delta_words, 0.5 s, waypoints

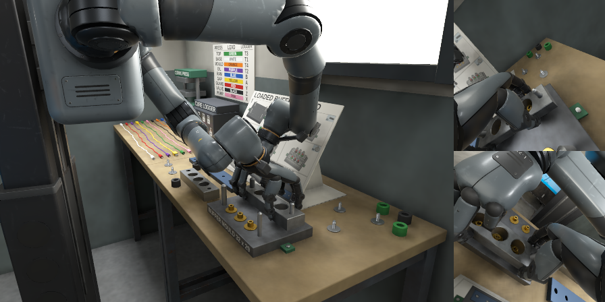R 60 362 779, 0 100 1, -88 0 -48, 44, tips 17 16 123, 26 77 125, 6 76 125, -14 43 56. L 120 362 664, 2 100 0, -88 2 -48, 44, tips 17 -17 124, 26 -77 125, 6 -78 125, -14 -43 56. Base. Camera 409, -1 30 95, 100 3 0

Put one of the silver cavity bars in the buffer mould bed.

R left 2 down 2 away 3 tipleft 1 open 5t501497500i500502500m500502500r500500500 L left 1 down 3 near 1 tipleft 1 open 6t500504500i500496500m500496500r500500500 B500500500
